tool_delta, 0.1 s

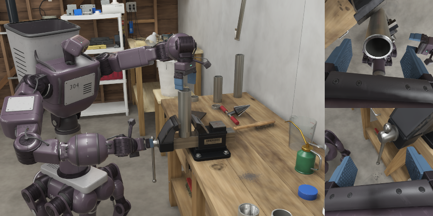R -119 657 1267, 34 42 84, 93 -27 -24, 94. L 89 409 1364, 0 100 0, -58 0 -82, 94. Camera 1613, -1 36 93, 100 3 0

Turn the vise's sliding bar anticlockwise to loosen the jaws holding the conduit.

R495499504499501501500 L499500504
